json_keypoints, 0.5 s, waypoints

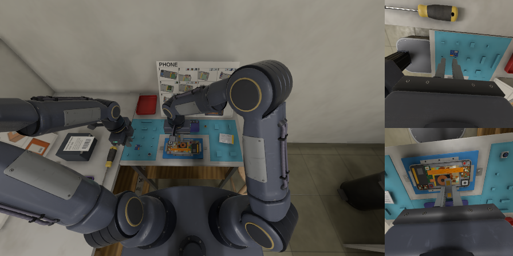R 399 65 828, 0 0 -100, 1 100 0, 15. L 360 290 855, 0 1 -100, 100 -1 0, 16. Base. Head 0 56. Camera 43 2 1443, 56 0 -83, 0 -100 0
{"right": {"points": [399.2, 65.6, 948.0, 398.7, 47.7, 828.0, 399.1, 83.2, 828.0]}, "left": {"points": [360.1, 288.4, 975.3, 378.2, 289.4, 855.3, 342.2, 289.8, 855.3]}, "base": [0.0, 0.0, 0.000], "head": [0.000, 0.977]}

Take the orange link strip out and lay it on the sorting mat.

{"right": {"points": [471.9, -118.3, 948.2, 471.2, -135.3, 828.3, 471.6, -101.6, 828.2]}, "left": {"points": [358.3, 89.4, 938.6, 376.7, 121.3, 823.0, 340.6, 121.8, 823.1]}, "base": [0.0, -0.1, 0.000]}
